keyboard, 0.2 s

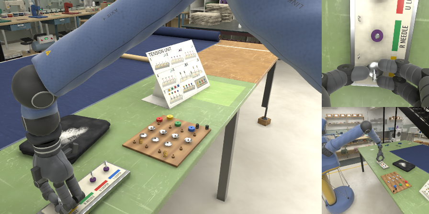R -267 539 518, 0 100 0, 85 0 -52, 12, tips 0 -21 159, 15 13 161, -15 13 161. Base. Camera 1422, 0 43 90, 100 0 0

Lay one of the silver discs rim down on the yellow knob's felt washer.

> z2 thumb 0 -6 2 index 0 9 0 middle 0 10 2
